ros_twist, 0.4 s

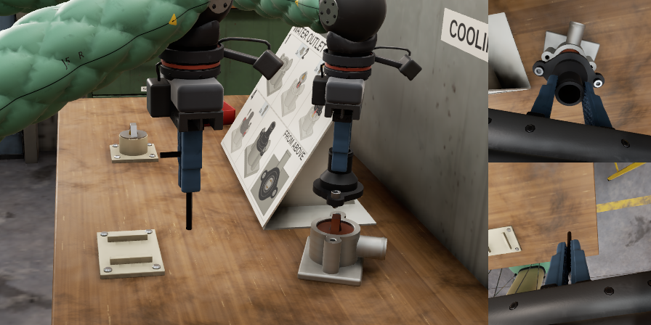R 533 -567 217, 0 0 -100, 1 -100 0, 6. L 784 -396 167, 0 0 -100, -43 -90 0, 34. Base. Camera 367 -1386 543, 25 90 -34, 97 -26 4

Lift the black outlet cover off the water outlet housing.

right_twist: {linear: {x: 0.000, y: 0.001, z: 0.000}, angular: {x: 0.00, y: 0.00, z: 0.00}}
right_gripper: {position: 0.000}
left_twist: {linear: {x: -0.167, y: 0.056, z: -0.017}, angular: {x: 0.00, y: 0.01, z: 0.00}}
left_gripper: {position: 0.000}
cmd_vel: {linear: {x: 0.000, y: 0.000}, angular: {z: 0.000}}
